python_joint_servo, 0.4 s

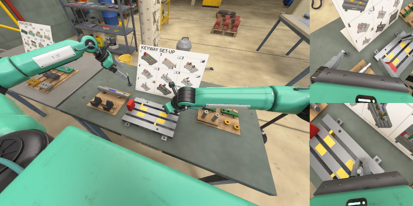R joints 91 16 -106 112 -117 56 50, 497 93 52, 26 38 -89, 82 -57 0, 10. L joints 87 81 -83 107 -76 62 -25, 573 409 179, 37 -42 -83, -74 -67 1, 110. Torso joints 636. Base. Camera 126 30 561, 59 23 -78, 36 -93 0
right.servo_j([1.580, 0.285, -1.846, 1.955, -2.038, 0.978, 0.872])
right.gripper.move(0.010)
left.servo_j([1.510, 1.411, -1.455, 1.876, -1.323, 1.081, -0.429])
left.gripper.move(0.110)
torso.move(0.636)
base.move(0.000, 0.000, 0.000)

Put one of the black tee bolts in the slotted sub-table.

right.servo_j([1.568, 0.116, -1.826, 1.820, -2.027, 0.997, 0.906])
right.gripper.move(0.000)
left.servo_j([1.510, 1.411, -1.456, 1.876, -1.324, 1.079, -0.428])
